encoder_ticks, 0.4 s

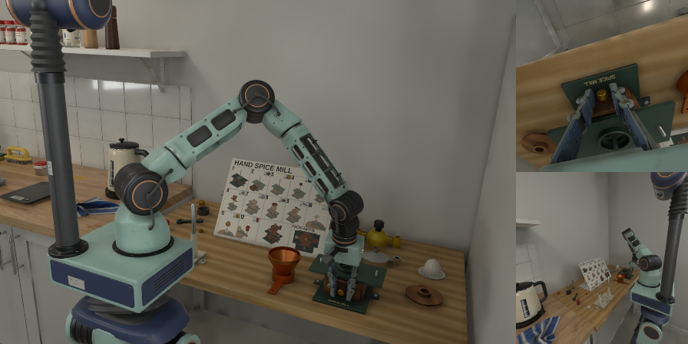R joints 34 53 -40 101 64 48 69, 320 -445 42, 22 1 -98, -1 100 1, 32. Torso joints 440. Base. Camera -745 -656 706, 87 39 -29, 42 -91 3
2433,2651,1597,3197,2779,2592,2836,32,440,0,0,2048

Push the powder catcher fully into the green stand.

2403,2584,1560,3228,2727,2614,2851,32,440,0,0,2048
